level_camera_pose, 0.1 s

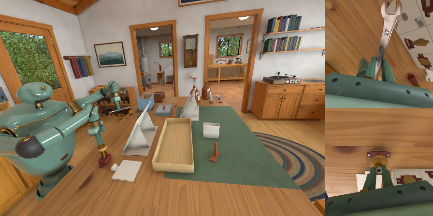R -429 473 719, 0 100 0, -7 0 100, 16. L -415 400 1097, 0 100 0, 52 0 -85, 16. Base. Camera 630, -3 36 93, 100 8 0
R393618430500600500493500600016 L396600524500600500552500415016 B500500500

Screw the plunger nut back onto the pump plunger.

R393618430500600500541500591000 L396600524501600500552500415000
